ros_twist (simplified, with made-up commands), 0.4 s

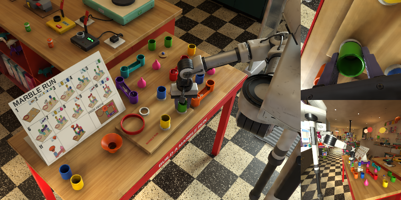R 554 -221 55, 0 -1 -100, 86 50 0, 41. Base. Camera 239 679 1145, 31 -59 -74, -89 -46 0

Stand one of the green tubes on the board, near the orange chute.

twist: {linear: {x: 0.000, y: 0.000, z: 0.006}, angular: {x: 0.00, y: 0.00, z: 0.00}}
gripper: {position: 0.059}
cmd_vel: {linear: {x: 0.000, y: 0.000}, angular: {z: 0.000}}
